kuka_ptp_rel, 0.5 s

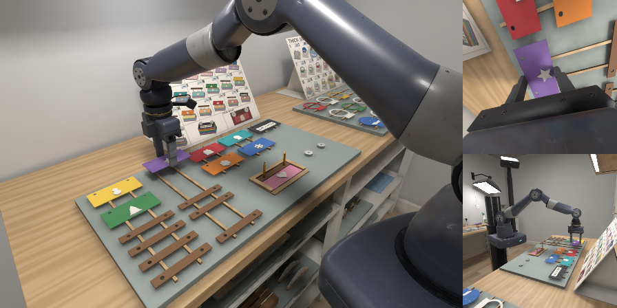R joints -33 66 45 0 69 102, 589 337 62, 1 0 -100, -93 -36 -1, 57. Torso joints 499. Base. Camera -64 402 428, 81 -31 -50, -37 -93 -2

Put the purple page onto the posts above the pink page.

PTP_REL {A1 5.72, A2 -15.67, A3 25.68, A4 0.00, A5 -9.99, A6 -5.70}
GRIP(53.7)
